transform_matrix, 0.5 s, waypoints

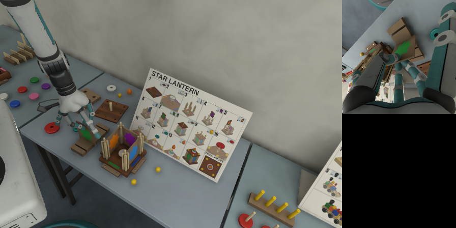R 347 239 107, 12 -27 -96, 90 43 0, 4, tips 0 -9 146, 107 -34 135, 6 8 147, -7 8 147, -106 -34 135. Base. Camera 214 -346 755, 50 51 -70, 79 -59 13
matrix: -0.412 0.903 0.125 0.347 0.863 0.430 -0.267 0.239 -0.294 -0.002 -0.956 0.107; gripper: 0.004; thumb: 0.000 -0.009 0.146; index: 0.107 -0.034 0.135; middle: 0.006 0.008 0.147; ring: -0.007 0.008 0.147; little: -0.106 -0.034 0.135
base: 0.000 0.000 0.000

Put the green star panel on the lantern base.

matrix: -0.411 0.903 0.125 0.353 0.863 0.430 -0.266 0.225 -0.294 -0.002 -0.956 0.171; gripper: 0.000; thumb: 0.000 -0.007 0.145; index: 0.106 -0.034 0.135; middle: 0.004 0.005 0.145; ring: -0.005 0.007 0.146; little: -0.106 -0.035 0.135
